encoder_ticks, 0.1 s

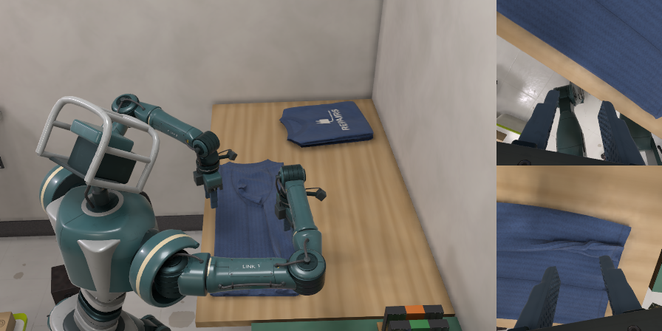R joints 90 52 -81 102 -87 99 76, 459 -241 969, 0 0 -100, -42 -91 0, 42. L joints 109 20 -98 105 -73 85 59, 390 24 989, 0 1 -100, -40 -92 -1, 42. Torso joints 348. Base. Camera -427 -987 2079, 56 57 -60, 70 -71 -3
3077,2635,1128,3214,1053,3176,2910,42,3290,2276,937,3238,1220,3018,2716,42,348,0,0,2048

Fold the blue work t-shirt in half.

3054,2674,1122,3252,1038,3153,2962,42,3276,2210,943,3254,1207,2996,2740,42,348,0,0,2048
